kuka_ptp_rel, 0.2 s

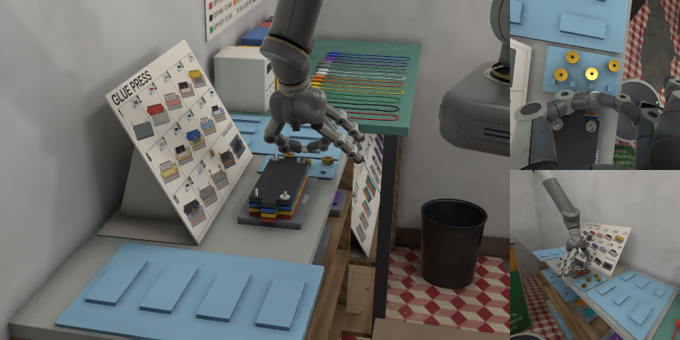R joints -55 50 -46 126 15 24 150, 488 -21 62, 8 -44 -90, -92 -37 10, 9, tips 0 -19 157, 30 111 167, 0 14 160, -30 110 169. Torso joints 853. Base. Camera -162 1225 616, 49 -78 -39, -85 -52 -1

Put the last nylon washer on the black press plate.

PTP_REL {A1 -0.63, A2 -6.02, A3 0.39, A4 -0.17, A5 -2.23, A6 5.30, A7 -3.87}
GRIP(0.0)
